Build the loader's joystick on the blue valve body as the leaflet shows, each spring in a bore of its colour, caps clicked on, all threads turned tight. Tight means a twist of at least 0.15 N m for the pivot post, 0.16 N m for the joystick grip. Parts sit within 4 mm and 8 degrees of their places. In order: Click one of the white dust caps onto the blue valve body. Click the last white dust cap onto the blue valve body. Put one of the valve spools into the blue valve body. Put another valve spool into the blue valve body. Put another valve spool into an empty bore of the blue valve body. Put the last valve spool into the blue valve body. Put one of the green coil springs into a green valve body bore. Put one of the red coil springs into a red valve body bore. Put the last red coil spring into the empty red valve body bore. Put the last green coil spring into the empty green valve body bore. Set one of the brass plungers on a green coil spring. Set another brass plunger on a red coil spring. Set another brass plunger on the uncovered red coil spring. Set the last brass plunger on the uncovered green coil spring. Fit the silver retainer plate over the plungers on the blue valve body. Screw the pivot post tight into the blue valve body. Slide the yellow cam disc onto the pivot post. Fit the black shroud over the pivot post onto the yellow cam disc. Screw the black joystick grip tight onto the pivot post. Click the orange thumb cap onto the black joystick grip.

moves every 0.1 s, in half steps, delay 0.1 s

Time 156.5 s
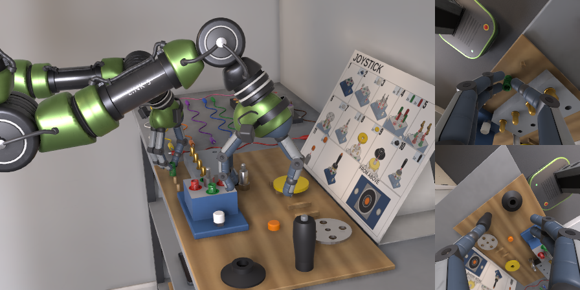C522 R512604467493600502404493529076t500453646i512546647m488546647e417572458 L465639573499599489566509574010t500514646i512488647m488486647e368573562

L498500501t500501499i500505500
Li500505500m500501499
Lt500499500i500501500
Lt500495499i500501499m500504499
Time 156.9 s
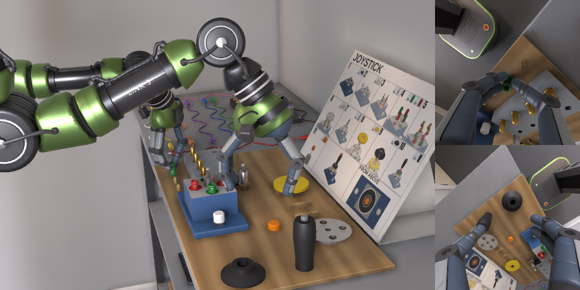C522 R512604467493600502404493529076t500453646i512546647m488546647e417572458 L465639574499599489566509574008t500515645i512493647m488486647e368573562

Lt500493498i500503498m500506498
hold
L498498501499500498500m500506498
L498494501m500507498
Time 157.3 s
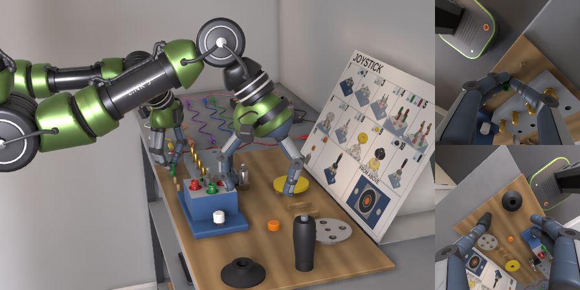C522 R512604467493600502404493529076t500453646i512546647m488546647e417572458 L465639574499599489566509574004t500512645i512496645m488486646e368573562

L498486501
L498474499
L498462499
L505452488500506500500
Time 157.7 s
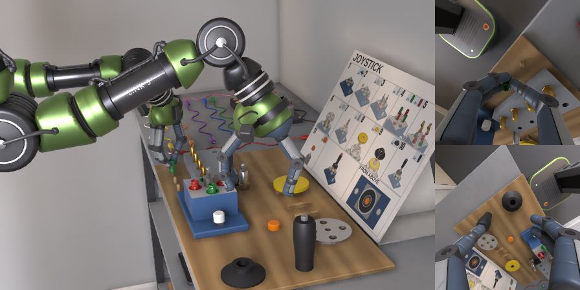C522 R512604467493600502404493529076t500453646i512546647m488546647e417572458 L465636574500599489566508574004t500512645i512496645m488486647e367573562

L517446470500516500500
L533442445500528500500
L550444418500536500500
L561450398500542500500
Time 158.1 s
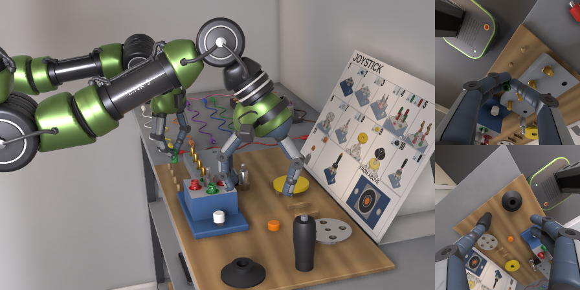C522 R512604467493600502404493529076t500453646i512546647m488546647e417572458 L468628568499599489573508568004t500512645i512496645m488486647e369573563

L568456386500544500500
L569462383498544501500
L567468384498544501500
L562476394498540501500
